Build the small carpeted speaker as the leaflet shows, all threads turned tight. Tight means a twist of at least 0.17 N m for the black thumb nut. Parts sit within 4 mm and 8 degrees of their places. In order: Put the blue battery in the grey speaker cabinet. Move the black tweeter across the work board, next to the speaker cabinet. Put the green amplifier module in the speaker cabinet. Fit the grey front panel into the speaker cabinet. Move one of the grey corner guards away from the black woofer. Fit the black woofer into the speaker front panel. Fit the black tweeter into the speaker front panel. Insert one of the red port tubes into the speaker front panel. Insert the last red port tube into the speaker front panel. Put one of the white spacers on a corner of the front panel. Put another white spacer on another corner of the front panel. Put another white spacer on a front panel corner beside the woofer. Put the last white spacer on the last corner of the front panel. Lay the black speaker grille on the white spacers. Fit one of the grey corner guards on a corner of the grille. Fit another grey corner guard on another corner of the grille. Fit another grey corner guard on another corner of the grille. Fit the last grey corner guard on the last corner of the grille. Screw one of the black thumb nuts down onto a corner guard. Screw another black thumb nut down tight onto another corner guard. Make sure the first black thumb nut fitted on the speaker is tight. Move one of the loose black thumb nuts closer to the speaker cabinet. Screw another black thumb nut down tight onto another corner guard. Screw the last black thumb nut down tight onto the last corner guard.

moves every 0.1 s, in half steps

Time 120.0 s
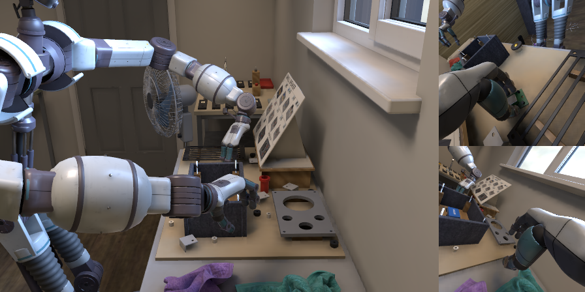C522 R507641478532588534560453565062t521517653i534599654m509600655e377574398 L505679643500600500541500591038t521471653i534413654m509413654e431575706

L500508500
hold
L500500500
Lt500498500i500501500m500502500
Lt500495500i500504500m500505500
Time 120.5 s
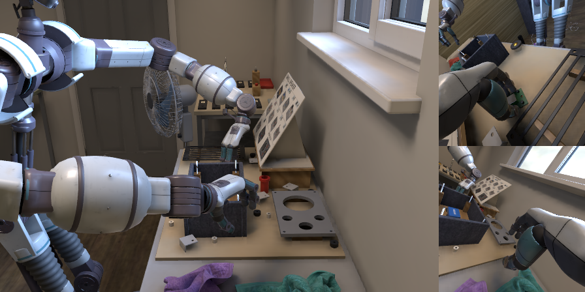C522 R507641478532588534560453565062t521517653i534599654m509600655e377574398 L505679643500600500541500591036t522470653i534413654m509414654e431575706

Lt500495500
Lt500495500i500504500m500505500
Lt500496500i500504500m500505500
Lt500496500i500504500m500505500
